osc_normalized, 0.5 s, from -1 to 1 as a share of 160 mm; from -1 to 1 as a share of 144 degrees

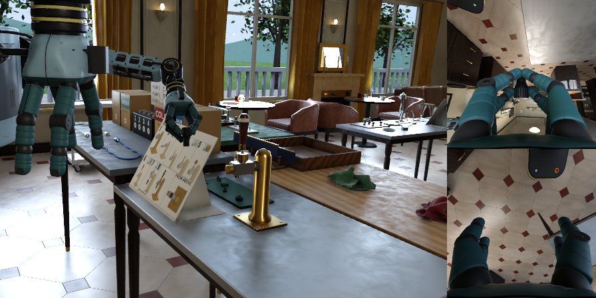R 372 -300 420, 0 0 -100, 0 100 0, 112, tips 19 -66 131, 19 66 131, -19 66 131, -19 -66 131. L 425 394 311, 28 -64 -71, 92 39 0, 0, tips 19 6 130, 19 -6 130, -19 -18 131, -19 18 131. Base. Camera 582 -811 544, -4 98 -22, 100 5 4

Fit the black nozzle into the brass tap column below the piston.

[-0.001, 0.000, 0.000, 0.000, 0.000, 0.000, -1.00, 0.000, 0.000, 0.000, 0.000, 0.000, 0.000, 0.000, 0.000, 0.000, 0.000, 0.000, 0.000, -0.295, 0.211, -0.628, 0.000, -0.002, 0.157, 1.00, 0.000, 0.000, 0.000, 0.000, 0.000, 0.000, 0.000, 0.000, 0.000, 0.000, 0.000, 0.000, 0.000, 0.000, 0.000]
